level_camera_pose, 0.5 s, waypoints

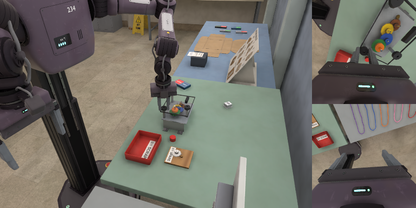R -281 351 358, 0 100 0, -53 0 -85, 110. L 7 601 827, 0 100 0, 100 0 7, 26. Base. Camera 711, -3 58 82, 100 5 0
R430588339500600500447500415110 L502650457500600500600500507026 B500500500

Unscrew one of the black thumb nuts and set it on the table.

L502650457500600501542499591041
